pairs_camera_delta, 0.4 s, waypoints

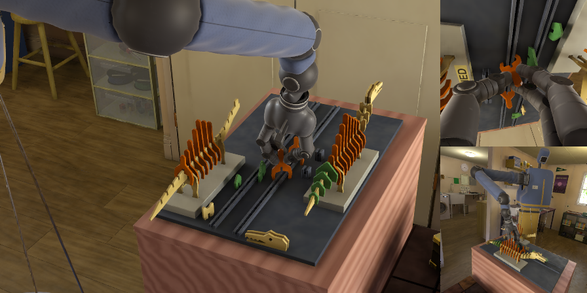R 143 19 1553, -4 62 79, -90 -36 24, 0, tips 0 -13 176, 15 13 179, -15 6 176. Base. Camera 927, -5 -85 -53

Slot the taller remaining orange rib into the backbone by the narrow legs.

position x=+0 y=-4 z=-3 rotation rx=-0.1 ry=-0.1 rz=-0.1 thumb thumb_x=+0 thumb_y=+8 thumb_z=-3 index index_x=+0 index_y=-11 index_z=-4 middle middle_x=+0 middle_y=-2 middle_z=-1 | base forward=+0 left=+0 turn_left=+0.0
